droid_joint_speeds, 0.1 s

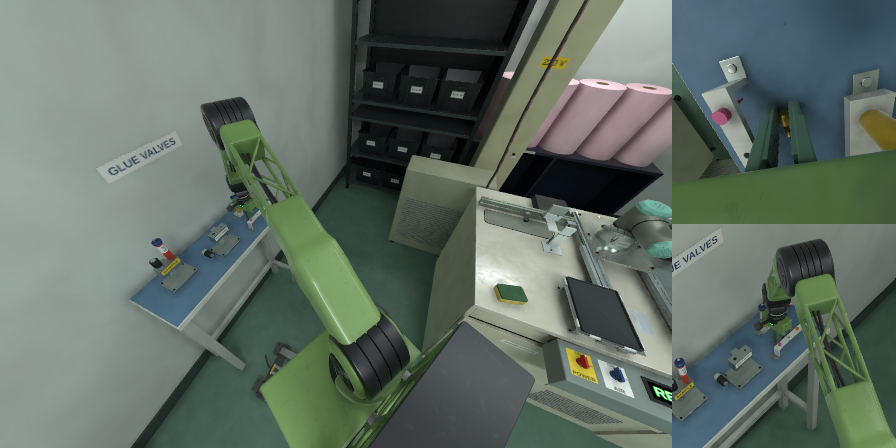R joints 5 63 85 6 38 54, 953 -63 2, -9 7 -99, 90 43 -5, 14. Torso joints 816. Base. Camera 1 142 877, 52 -45 -73, -65 -76 0

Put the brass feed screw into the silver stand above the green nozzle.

[-0.01, -0.13, 0.07, -0.01, 0.05, 0.01, 0.90, 0.002, 0.000, 0.000, 0.00]
